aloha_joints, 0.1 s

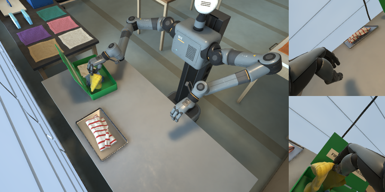R joints 47 70 -54 104 17 -53 78, 716 -296 196, 45 -8 -89, 87 -16 46, 0, tips 16 37 124, 24 52 125, 6 51 125, -13 47 121. L joints 20 121 -40 143 32 -32 90, 499 296 182, 20 -1 -98, -98 2 -20, 26, tips 17 -26 123, 25 -68 124, 6 -68 124, -14 -68 121. Torso joints 632. Base. Camera 1020 594 1106, -40 -45 -80, -77 63 3
[0.345, 2.109, -0.694, 2.488, 0.554, -0.550, 1.562, 0.27, 0.017, -0.026, 0.123, 0.025, -0.068, 0.124, 0.006, -0.068, 0.124, -0.014, -0.068, 0.121, 0.821, 1.230, -0.946, 1.809, 0.293, -0.917, 1.370, 0.00, 0.016, 0.037, 0.124, 0.024, 0.052, 0.125, 0.006, 0.051, 0.125, -0.013, 0.047, 0.121, 0.632, 0.000, 0.000, 0.000]

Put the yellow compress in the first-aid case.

[0.345, 2.108, -0.694, 2.488, 0.554, -0.551, 1.562, 0.27, 0.017, -0.026, 0.123, 0.026, -0.069, 0.124, 0.006, -0.069, 0.124, -0.014, -0.068, 0.121, 0.816, 1.185, -0.955, 1.793, 0.244, -0.980, 1.412, 0.00, 0.022, 0.076, 0.102, 0.022, 0.029, 0.113, 0.006, 0.039, 0.118, -0.013, 0.047, 0.121, 0.632, 0.000, 0.000, 0.000]
